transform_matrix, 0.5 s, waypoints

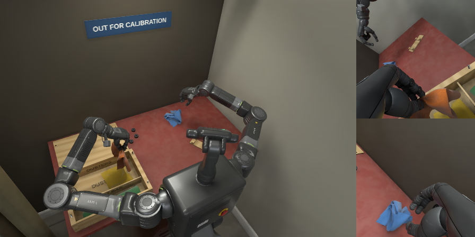R 582 -281 1102, 13 3 -99, 96 25 13, 22, tips 15 28 124, 23 65 125, 6 65 125, -10 40 66, -21 39 59. L 409 185 1099, 0 0 -100, -1 100 0, 1, tips 14 -34 126, 25 -50 125, 4 -51 126, -10 -43 56, -22 -41 51. Base. Camera -318 369 2026, 59 -41 -69, -49 -87 9
right matrix: -0.255 0.958 0.129 0.582 0.967 0.254 0.028 -0.281 -0.006 0.132 -0.991 1.102; gripper: 0.022; thumb: 0.015 0.028 0.124; index: 0.023 0.065 0.125; middle: 0.006 0.065 0.125; ring: -0.010 0.040 0.066; little: -0.021 0.039 0.059
left matrix: -1.000 -0.012 -0.003 0.409 -0.012 1.000 -0.002 0.185 0.003 -0.002 -1.000 1.099; gripper: 0.001; thumb: 0.014 -0.034 0.126; index: 0.025 -0.050 0.125; middle: 0.004 -0.051 0.126; ring: -0.010 -0.043 0.056; little: -0.022 -0.041 0.051
base: 0.000 0.000 0.000

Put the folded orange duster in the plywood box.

right matrix: -0.255 0.958 0.129 0.582 0.967 0.254 0.029 -0.281 -0.005 0.132 -0.991 1.103; thumb: 0.015 0.027 0.124; index: 0.023 0.066 0.125; ring: -0.010 0.041 0.066
left matrix: -1.000 -0.011 -0.004 0.409 -0.011 1.000 0.001 0.233 0.004 0.001 -1.000 0.998; gripper: 0.000; thumb: 0.016 -0.059 0.117; index: 0.021 -0.039 0.121; middle: 0.005 -0.040 0.121; little: -0.021 -0.041 0.052
